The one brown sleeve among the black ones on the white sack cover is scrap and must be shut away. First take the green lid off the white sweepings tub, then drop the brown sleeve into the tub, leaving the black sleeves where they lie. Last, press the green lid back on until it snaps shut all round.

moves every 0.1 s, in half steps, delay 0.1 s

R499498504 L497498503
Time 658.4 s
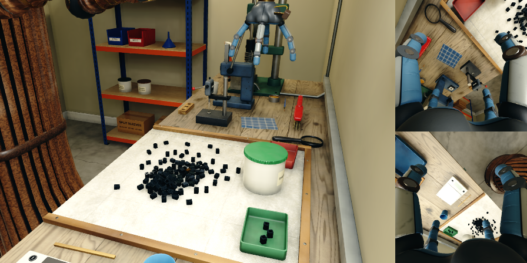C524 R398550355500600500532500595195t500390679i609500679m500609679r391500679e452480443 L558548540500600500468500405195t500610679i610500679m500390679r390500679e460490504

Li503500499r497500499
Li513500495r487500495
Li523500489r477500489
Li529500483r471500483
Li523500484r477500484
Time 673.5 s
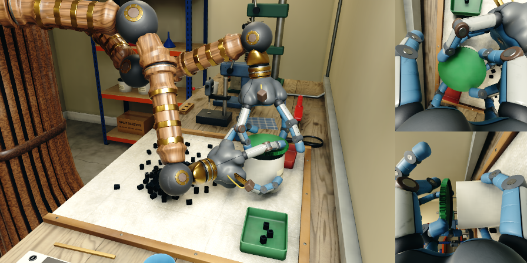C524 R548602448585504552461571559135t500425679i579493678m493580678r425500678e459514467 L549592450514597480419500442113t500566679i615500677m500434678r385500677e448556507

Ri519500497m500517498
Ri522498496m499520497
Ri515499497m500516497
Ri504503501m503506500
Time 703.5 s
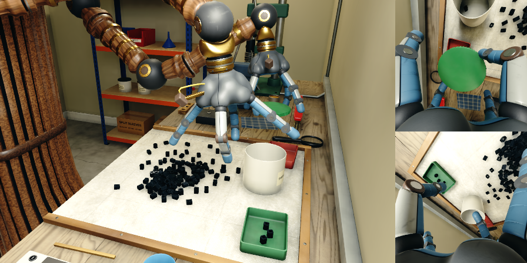C524 R517579416518598496524500597100t500440679i646500657m500560679r354500657e451481505 L559583490514597480419500442113t500566679i615500677m501434679r385500677e457562520

R441484435 L469516398
R456486451 L470516399
R472490471 L473518405
R488494489 L474518412
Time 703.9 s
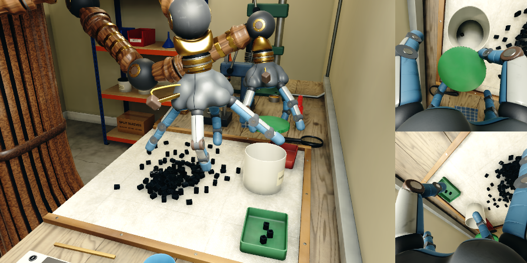C524 R507576404518598496524500597100t500440679i646500657m500560679r354500657e452478499 L553588468514597481419500441113t500566679i615500677m501434679r385500677e452559513

L477518423
L482518436
R497498503 L485516451
L487512466
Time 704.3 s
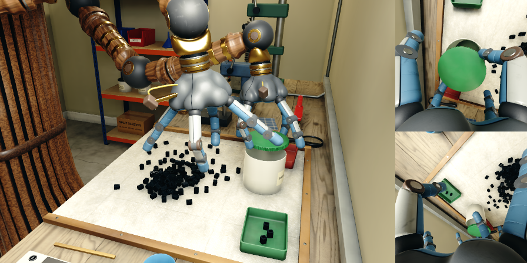C524 R507576404517598496525500597100t500440679i646500657m500560679r354500657e452478499 L549592452514597481419500442113t500566679i615500677m501434679r385500677e449557509

L492506482e498488491
L496502493
hold
hold
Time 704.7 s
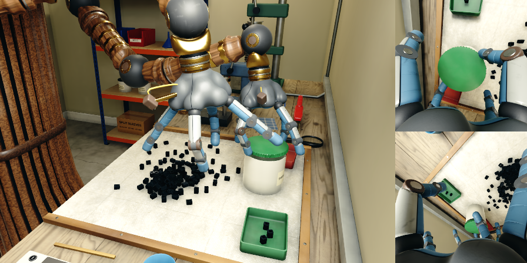C524 R507576404517598496525500597100t500440679i646500657m500560679r354500657e452478499 L548593449514597480419500442113t500566679i615500677m501434679r385500677e448556507

hold
hold
Lm499560477
R499498504 L499496506
L498496508
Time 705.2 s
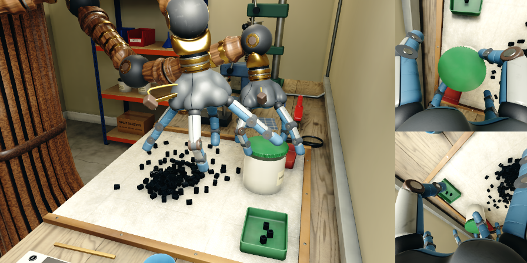C524 R507576404517598496525500597100t500440679i646500657m500560679r354500657e452478499 L549593449514597480419500442113t500566679i615500677m501434679r385500677e448556507

hold
hold
hold
L498504500
L498508500
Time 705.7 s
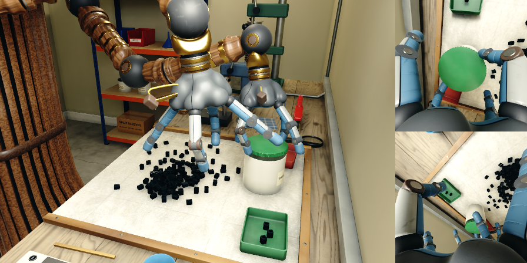C524 R507576404517598496525500597100t500440679i646500657m500560679r354500657e452478499 L549594450514597480419500442113t500566679i615500677m500434679r385500677e448556507

L498512500
L498512501
L497510503
L497508503
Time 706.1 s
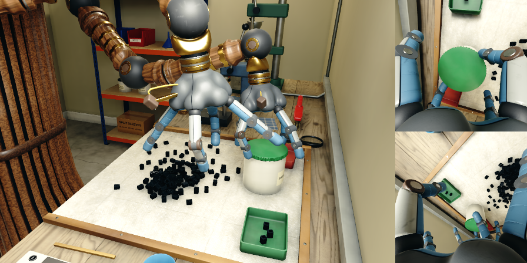C524 R507576404517598496525500597100t500440679i646500657m500560679r354500657e452478499 L549597450514597480419500442113t500566679i615500677m500434679r385500677e448557508

L498506501
L498506501
hold
hold
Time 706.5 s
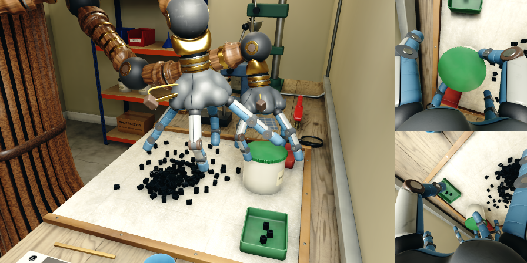C524 R507576404517598496525500597100t500440679i646500657m500560679r354500657e452478499 L549598450514597480419500442113t500566679i615500677m500434679r385500677e448558508

hold
L500504502
L500510502m501559477
L497512503
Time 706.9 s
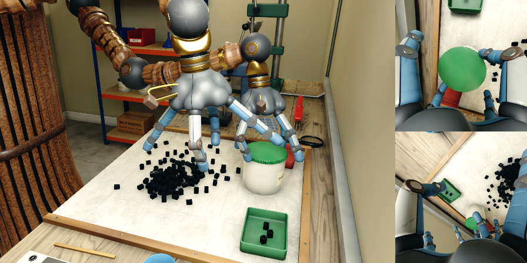C524 R507576404517598496525500597100t500440679i646500657m500560679r354500657e452478499 L549599450514597480419500442113t500566678i615500677m500434679r385500677e448558508

L497518503
L497522503
L497526503
L498530501t500459486m498560475
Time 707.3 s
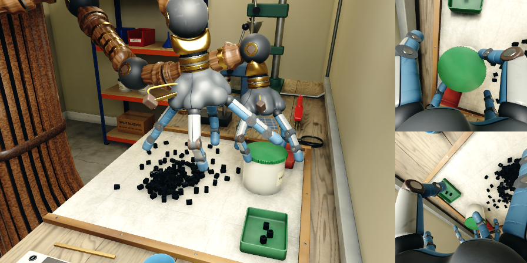C524 R507576405517598496525500597100t500440679i646500657m500560679r354500657e452478499 L549599450515597479419499441113t500566678i615500677m502434678r385500677e448558509

L498532501
L500530502
hold
L498530501
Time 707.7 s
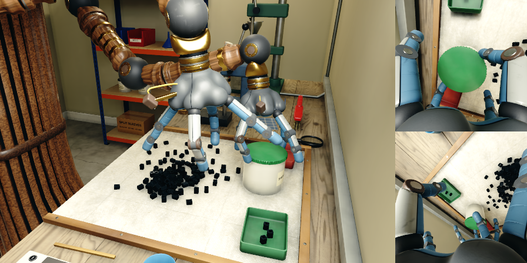C524 R507576405517598496525500597100t500440679i646500657m500560679r354500657e452479499 L549600450514597479419499442113t500567678i615500677m502435678r385500677e448558509

hold
L498528501t500467492m499546486
L498520501t500489498m499517498
L496512501t500501500m500500501
L496508501t500501500m500499500
L496502501t500501500m500499500
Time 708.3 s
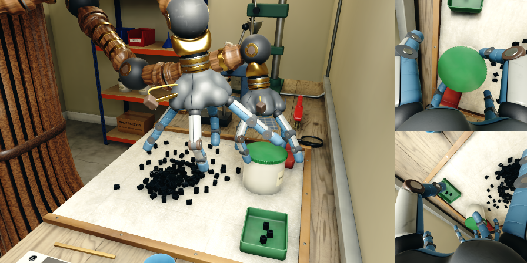C524 R507576404517598496525500597100t500440679i646500657m500560679r354500657e452479499 L549600450514597480419499442117t500569678i615500677m502433678r385500677e448559509

L496494501t500501500m500499500
L495490503t500505500i506500497m499494500r494500497
L497490503t500513500i516500492m499486500r483500491
L497488503t500516500i517500491m498483500r483500491
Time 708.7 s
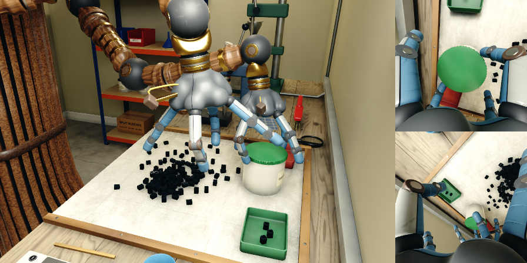C524 R507576404517598496525500597100t500440679i646500657m500560679r354500657e452478499 L549599450514597480419500442124t500573678i618500676m502429678r382500676e448559508

L494472507t500510500i520500488m499488500r484500490
L490450514i515500489r486500489
L485428527i512500491r487500490
L483418537i506500495
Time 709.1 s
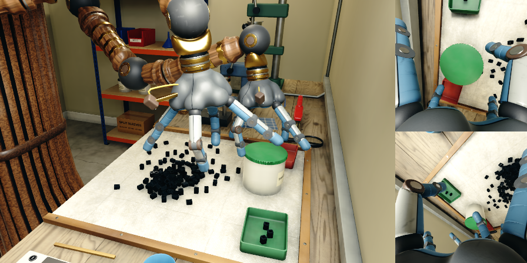C524 R507576404517598496525500597100t500440679i646500657m500560679r354500657e452478499 L547589453514597480419500442150t500585678i640500663m500415678r359500662e447558507

L482422543r495500496
L484434543
L488450534
L490464524i501500499r498500498
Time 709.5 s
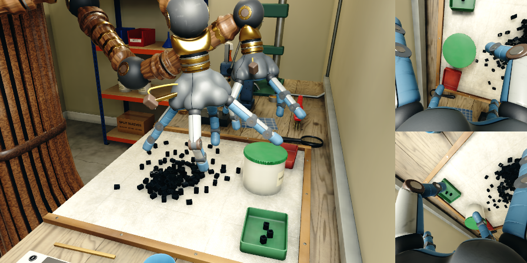C524 R507576404517598496525500597100t500440679i646500657m500560679r354500657e452478499 L544576460515597479419500442150t500585678i645500658m500415678r356500659e447557507

L494480515
hold
hold
L498498501
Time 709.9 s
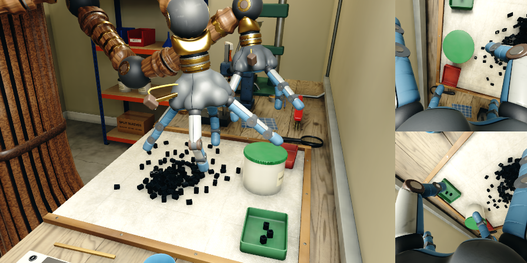C524 R507576404517598496525500597100t500440679i646500657m500560679r354500657e452478499 L543573462514597480419500442150t500585678i646500658m500415678r356500659e447557507

hold
hold
hold
hold
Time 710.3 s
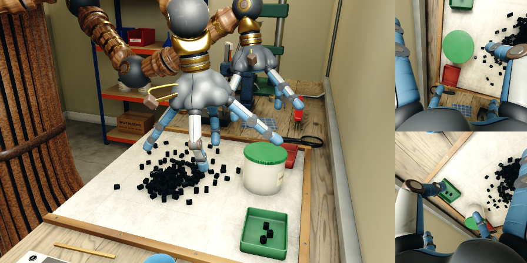C524 R507576404517598496525500597100t500440679i646500657m500560679r354500657e452478499 L543573462514597480419500442150t500585678i646500658m500415678r356500659e447557507

hold
hold
hold
hold
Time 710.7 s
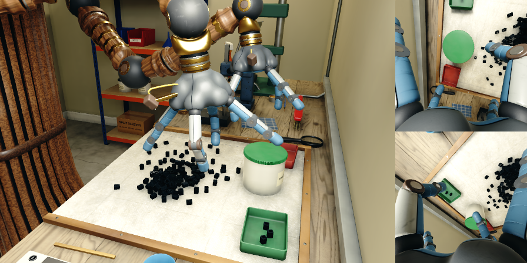C524 R507576404517598496525500597100t500440679i646500657m500560679r354500657e452478499 L543573462514597480419500442150t500585678i646500658m500415678r356500659e447557507

done
